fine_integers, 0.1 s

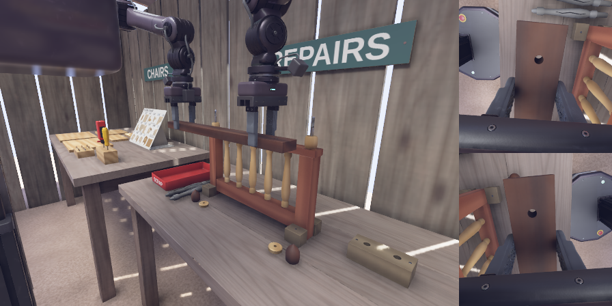R 366 -234 312, 0 0 -100, -100 7 0, 48. L 390 105 312, 0 0 -100, 100 -7 0, 48. Base. Camera -38 -539 406, 68 69 -25, 71 -71 0
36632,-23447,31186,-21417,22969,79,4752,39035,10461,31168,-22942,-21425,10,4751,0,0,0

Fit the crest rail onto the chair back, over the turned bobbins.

39018,-23177,35783,-21448,22989,61,3761,41429,10655,35744,-22942,-21429,2,3760,-16,-7,2
